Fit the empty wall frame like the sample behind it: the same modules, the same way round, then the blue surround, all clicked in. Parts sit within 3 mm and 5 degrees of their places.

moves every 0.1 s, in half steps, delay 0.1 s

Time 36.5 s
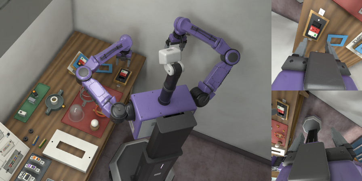C555 R600828557500600500596500530094e674799529 L525877561500600500401500510064e467832499

L371488443499400498500
L368498442497400499500e442498395
L368500442497400499500
L368502442498400501500
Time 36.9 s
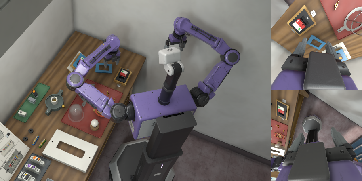C555 R600828557500600500596500530094e674799529 L504871552500600501412501453068e457828483

L366502443498400501500
L368502442498400501500
L368502442498400501500
L368502442498400501500
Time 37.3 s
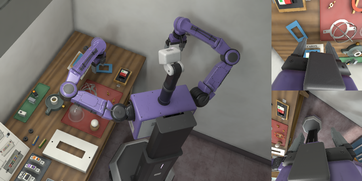C555 R600828557500600500596500530094e674799529 L483871544500600500449500414068e451829467

L365502442498400501500e485532417
L365502442500400500500
L365502442498400501500
L365502442498400501500
